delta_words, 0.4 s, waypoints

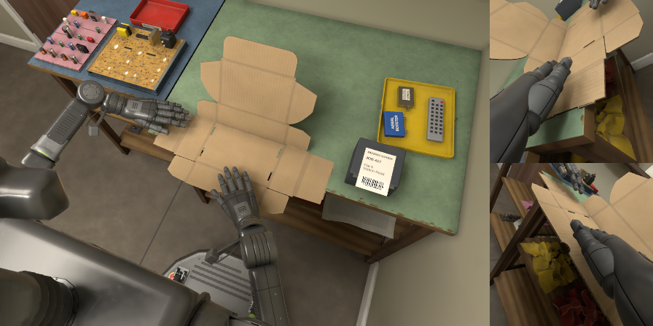R -90 856 273, -10 95 29, -32 -31 90, 28, tips 56 104 74, 26 141 101, 4 153 102, -18 145 97, -40 123 85. L -323 852 532, 30 95 1, -95 30 9, 30, tips 55 -104 74, 27 -143 97, 4 -153 102, -18 -144 97, -39 -121 88. Base. Camera 1621, -7 90 43, 100 7 0

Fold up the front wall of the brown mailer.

R left 16 down 31 near 74 tipaway 10 cw 2 tipleft 4i500503496r500500499l500500501 L right 116 down 17 near 28 tipaway 3 cw 16 tipright 1 close 1t501500500i500500500m500501500l500498497 B500500500
